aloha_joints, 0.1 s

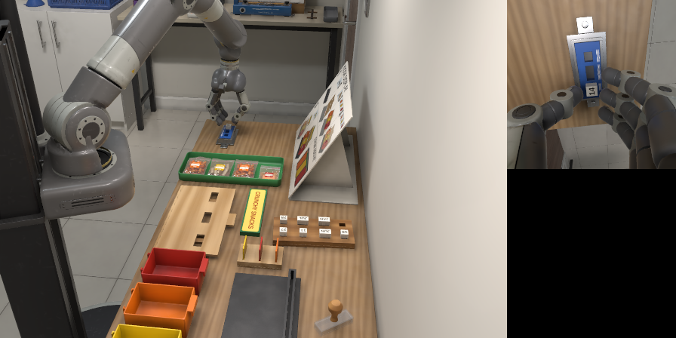R joints -28 45 22 85 -33 63 -112, 510 431 850, -4 2 -100, -85 52 4, 22, tips 0 -24 176, 30 21 178, 0 21 178, -30 21 178. Torso joints 701. Camera 151 -1138 1603, 24 83 -51, 96 -27 0
[-0.482, 0.793, 0.389, 1.489, -0.584, 1.091, -1.950, 0.14, 0.000, -0.024, 0.176, 0.030, 0.021, 0.178, 0.000, 0.021, 0.178, -0.030, 0.021, 0.178, 0.701]

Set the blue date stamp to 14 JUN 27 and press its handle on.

[-0.434, 0.703, 0.388, 1.607, -0.550, 1.059, -1.896, 0.15, 0.000, -0.024, 0.176, 0.030, 0.021, 0.178, 0.000, 0.022, 0.178, -0.030, 0.021, 0.178, 0.701]
